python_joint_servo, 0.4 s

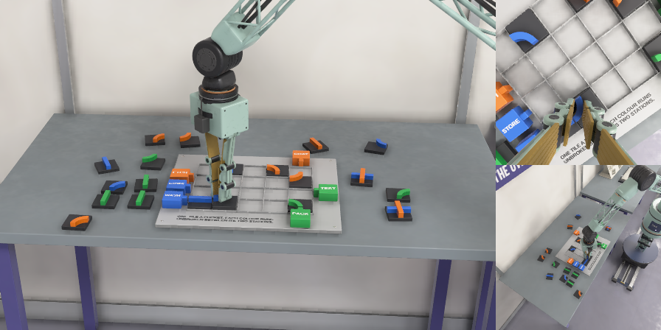R joints 28 55 82 0 43 107, 833 -423 49, -1 0 -100, -71 70 1, 16. Torso joints 164. Base. Camera 645 1169 926, 7 -89 -45, -100 -8 0
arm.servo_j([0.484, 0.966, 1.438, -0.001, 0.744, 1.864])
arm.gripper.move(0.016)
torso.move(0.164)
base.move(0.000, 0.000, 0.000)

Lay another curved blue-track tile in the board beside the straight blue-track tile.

arm.servo_j([0.484, 0.967, 1.443, 0.000, 0.733, 1.872])
arm.gripper.move(0.031)
